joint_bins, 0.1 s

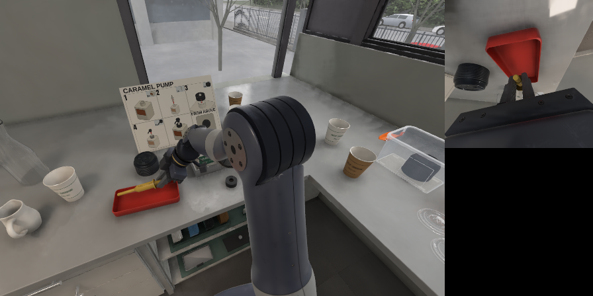R joints -18 30 89 46 56 71, 481 276 77, 2 63 -77, -98 -15 -15, 15. Torso joints 454. Base. Head -10 40. Camera 25 139 590, 75 -13 -64, -17 -98 0

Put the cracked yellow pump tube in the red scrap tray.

128 129 128 129 127 127 0 128 128 128 128 128 128
